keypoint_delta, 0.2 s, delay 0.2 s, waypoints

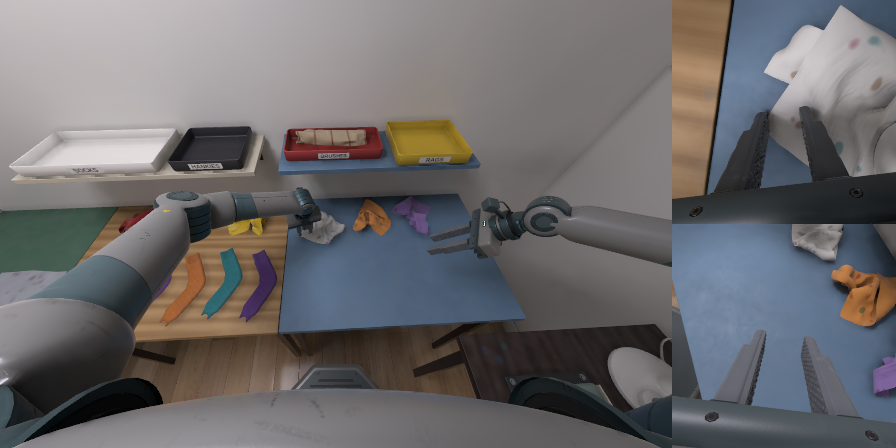R 290 560 364, -55 79 25, 42 0 91, 40. L -137 791 580, -9 97 24, 93 0 36, 34. Base. Head 0 52. Camera 807, 0 79 62, 100 0 0

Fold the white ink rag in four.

R500500500 L500501500495500498504500501 B499499500 E500500
